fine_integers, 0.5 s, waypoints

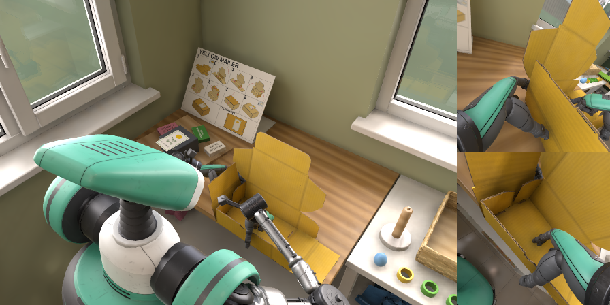R 417 -22 829, -23 -7 -97, 93 27 -24, 83, tips 15 -1 124, 22 97 127, 5 96 125, -10 40 63, -21 40 57. L 503 138 866, -15 -85 -50, -99 16 1, 96, tips 14 10 123, 24 -112 122, 6 -106 126, -10 -40 66, -21 -39 60. Base. Camera -213 -441 1886, 57 47 -67, 63 -78 -1
41745,-2233,82859,-17957,-23799,2957,8261,1525,-145,12448,2225,9652,12700,543,9580,12479,-988,4043,6306,-2116,3995,5676,50294,13779,86644,14387,-16784,8116,9600,1428,1036,12344,2405,-11194,12177,591,-10649,12560,-1002,-4022,6594,-2103,-3939,5964,0,0,0

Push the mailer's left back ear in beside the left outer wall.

41519,-2429,81866,-17767,-23629,3342,8347,1551,-21,12519,2339,10075,12592,658,9696,12564,-988,4043,6406,-2108,3885,5855,50330,12878,89346,15864,-12093,3981,9105,1885,1310,12296,2381,-9785,12626,588,-10648,12563,-1006,-4024,6580,-2069,-3938,5973,0,0,0
